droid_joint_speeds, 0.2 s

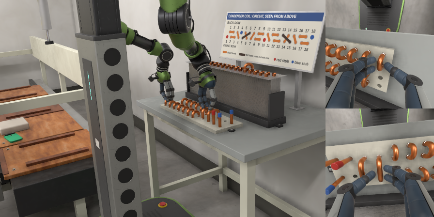R joints -44 -4 71 -28 -96 -42, 308 -73 68, 0 0 -100, -1 100 0, 17, tips 0 -18 145, 12 17 147, -12 17 147. L joints 1 -21 83 -25 -64 -79, 269 224 46, 0 -31 -95, -1 95 -31, 18, tips 0 18 145, 12 -17 146, -12 -16 146. Torso joints 834. Base. Camera -520 -1291 522, 43 86 -29, 88 -46 -7

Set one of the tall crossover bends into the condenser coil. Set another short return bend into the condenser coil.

[0.00, 0.02, -0.04, 0.00, 0.02, 0.01, 0.86, 0.000, 0.000, 0.000, 0.000, 0.000, 0.000, 0.000, 0.000, 0.000, 0.00, 0.00, 0.00, 0.00, 0.00, 0.00, 0.86, 0.000, 0.000, 0.000, 0.000, 0.000, 0.000, 0.000, 0.000, 0.000, 0.000, 0.000, 0.000, 0.00]
